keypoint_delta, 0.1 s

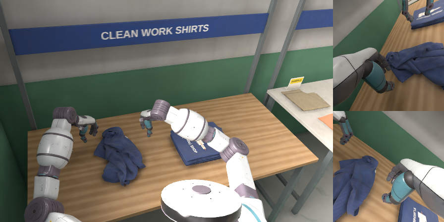R -29 1063 1157, 0 100 -1, -40 1 92, 48, tips 21 23 154, 30 93 155, 6 91 154. L -346 1100 1119, 0 100 0, -48 0 -88, 43, tips 22 -26 153, 30 -90 154, 6 -90 154. Base. Camera 1262, 5 62 78, 100 -8 0

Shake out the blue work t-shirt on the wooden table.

R489507489491500508510500490t500505500i500494500m500497500 L506512502501500506500500496t500500500i500500500m500500500 B500500500
